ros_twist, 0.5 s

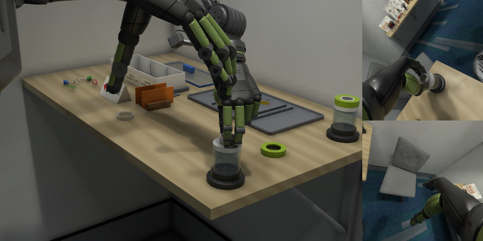R 397 -291 316, 0 0 -100, 100 0 0, 96, tips 15 -12 123, 21 106 124, 4 106 125, -13 107 122, -28 104 102. L 496 77 98, 0 0 -100, -18 98 0, 23, tips 17 -29 124, 23 -67 125, 6 -66 125, -10 -43 56, -22 -42 51. Base. Camera 417 -818 481, -1 93 -37, 100 1 0

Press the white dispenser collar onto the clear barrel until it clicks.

right_twist: {linear: {x: 0.001, y: 0.000, z: 0.000}, angular: {x: 0.00, y: 0.00, z: 0.00}}
right_gripper: {position: 0.096}
right_thumb: {thumb_x: 0.000, thumb_y: 0.000, thumb_z: 0.000}
right_index: {index_x: 0.000, index_y: 0.000, index_z: 0.000}
right_middle: {middle_x: 0.000, middle_y: 0.000, middle_z: 0.000}
right_ring: {ring_x: 0.000, ring_y: 0.000, ring_z: 0.000}
right_little: {little_x: 0.000, little_y: 0.000, little_z: 0.000}
left_twist: {linear: {x: 0.001, y: 0.002, z: 0.010}, angular: {x: 0.00, y: 0.00, z: 0.00}}
left_gripper: {position: 0.008}
left_thumb: {thumb_x: 0.000, thumb_y: 0.000, thumb_z: 0.000}
left_index: {index_x: 0.000, index_y: 0.000, index_z: 0.000}
left_middle: {middle_x: 0.000, middle_y: 0.000, middle_z: 0.000}
left_ring: {ring_x: 0.000, ring_y: 0.000, ring_z: 0.000}
left_little: {little_x: 0.000, little_y: 0.000, little_z: 0.000}
cmd_vel: {linear: {x: 0.000, y: 0.000}, angular: {z: 0.000}}
